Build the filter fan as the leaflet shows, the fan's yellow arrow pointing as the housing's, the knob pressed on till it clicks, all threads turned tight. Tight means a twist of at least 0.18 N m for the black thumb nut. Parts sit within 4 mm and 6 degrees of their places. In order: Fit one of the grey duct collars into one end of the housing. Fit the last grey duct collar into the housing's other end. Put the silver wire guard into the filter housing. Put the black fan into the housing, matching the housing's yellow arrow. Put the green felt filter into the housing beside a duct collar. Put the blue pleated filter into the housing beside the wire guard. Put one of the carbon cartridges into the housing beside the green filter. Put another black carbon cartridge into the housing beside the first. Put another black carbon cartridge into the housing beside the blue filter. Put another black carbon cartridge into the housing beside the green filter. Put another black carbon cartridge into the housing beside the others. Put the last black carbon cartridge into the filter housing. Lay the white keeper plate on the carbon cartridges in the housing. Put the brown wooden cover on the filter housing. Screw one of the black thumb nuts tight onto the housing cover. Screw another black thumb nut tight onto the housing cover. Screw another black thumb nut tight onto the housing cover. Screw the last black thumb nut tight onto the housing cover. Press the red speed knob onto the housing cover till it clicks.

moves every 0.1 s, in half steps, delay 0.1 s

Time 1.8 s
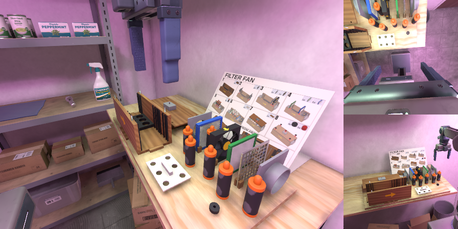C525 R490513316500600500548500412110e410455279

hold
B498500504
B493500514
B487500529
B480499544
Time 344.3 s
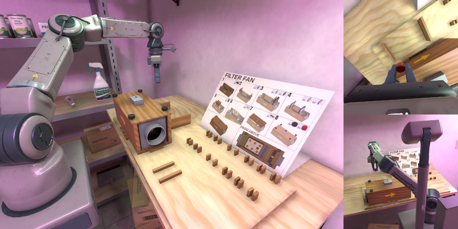C525 R479547456500600500507500400023e407490404

R444488408498466502500
R444498406498466500500
R444500408498468500500
R452502421498472500500
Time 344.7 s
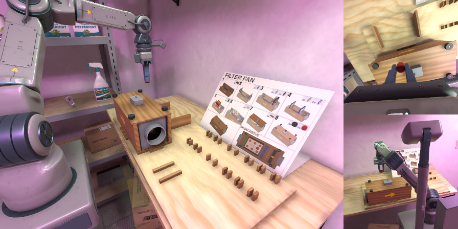C525 R467543437500600500533500406023e394475388

R465506441498478500500
R480518467500488500500
R492526485
R499520496
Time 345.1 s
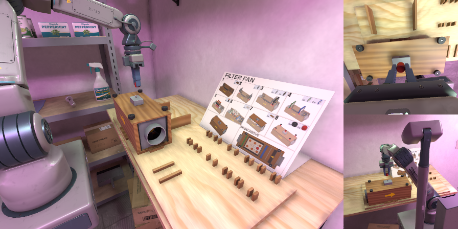C525 R459545424500600500548500412023e389467375

hold
R500500500
hold
hold
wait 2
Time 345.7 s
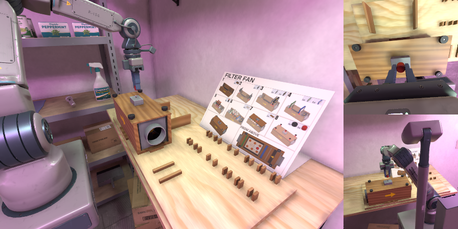C525 R459548423500600500548500412023e388467375

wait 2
R490510497
R483518492
R487520494
R496518497
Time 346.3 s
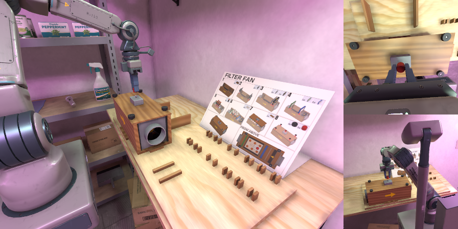C525 R457550422500600500548500412023e387467374

R500516500498500500500
R500512500
R500510500
R500508498
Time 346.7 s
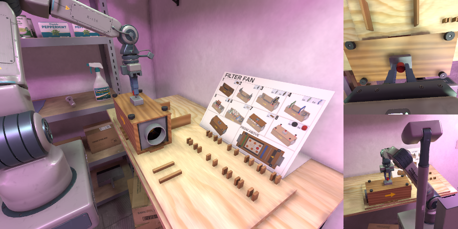C525 R457553422500600499548499412023e387468375

R500508500
R500506500
hold
hold
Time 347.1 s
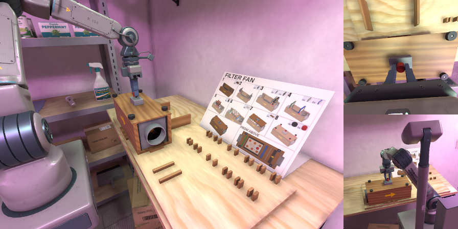C525 R457555422500600499548499412023e387468376

hold
R500506500
R500510500
R500512500
R500512498
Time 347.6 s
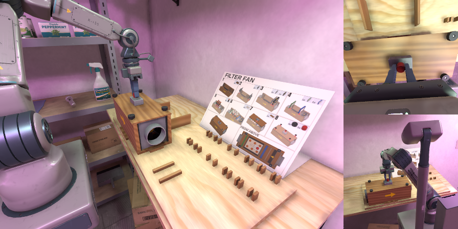C525 R457556422500600499548499412023e387469377

R500514498
R500518498
R500524498
R500528498
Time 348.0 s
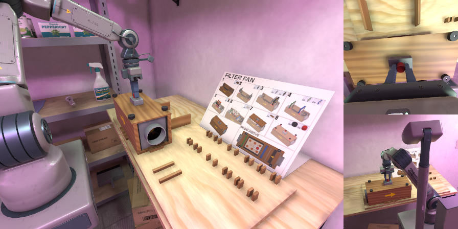C525 R457556422500600500548500412023e387469377

hold
R500524500
hold
hold
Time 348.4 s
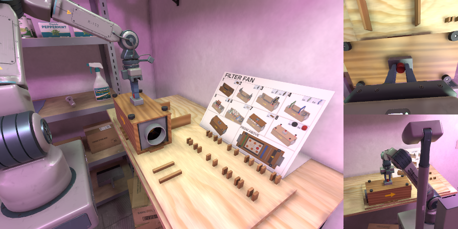C525 R457557422500600500548500412023e387469377

R500514500
R500508500
R500502500
R500498500
hold
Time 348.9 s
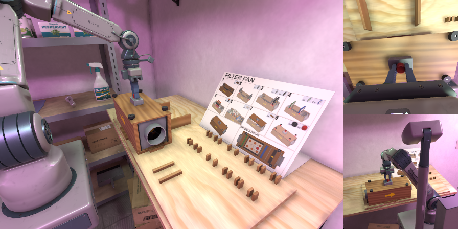C525 R457557422500600500548500412023e387469377

R500496500
hold
hold
R500496498500500500513
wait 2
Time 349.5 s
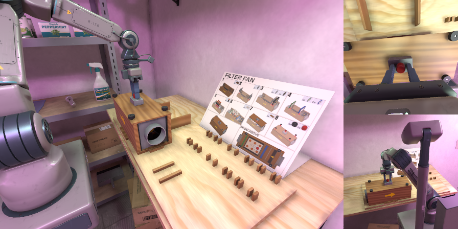C525 R457557422500600500548500412036e387469377

hold
hold
hold
R500484500500500500524
R500462500e505488480
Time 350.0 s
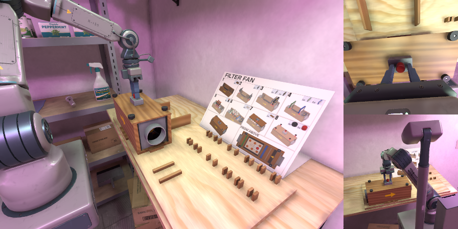C525 R457557422500600500548500412038e387469377

R498436500
R493420495
R478416487
R460418479
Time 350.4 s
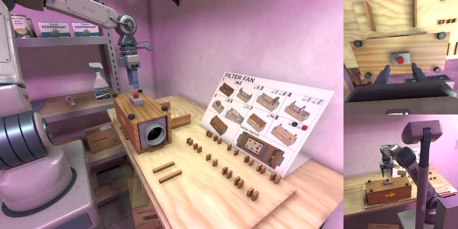C525 R456543422500600500548500412060e387466371

R447426471
R442436468
R451452471e463496457
R464468481
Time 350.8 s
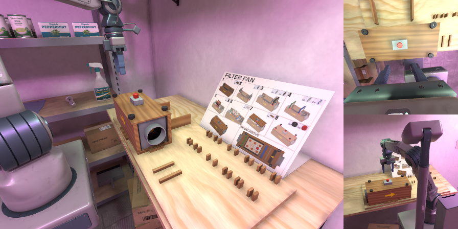C525 R445527416500600500548500412060e382461357

R481486491
R494496497
hold
hold
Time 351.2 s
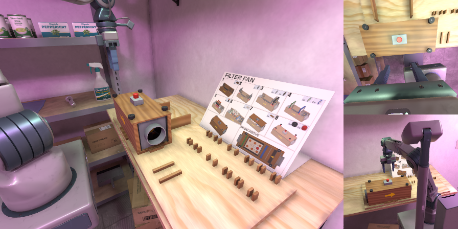C525 R441524414500600500548500412060e377461354

hold
hold
hold
hold
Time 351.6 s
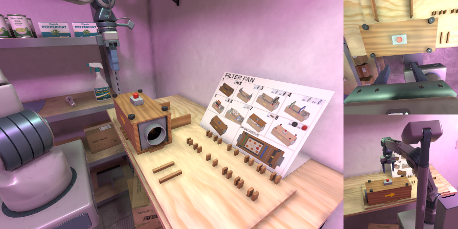C525 R441524414500600500548500412060e377461354

hold
hold
hold
hold
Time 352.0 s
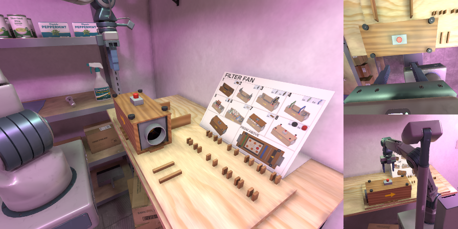C525 R441525414500600500548500412060e377461354

done
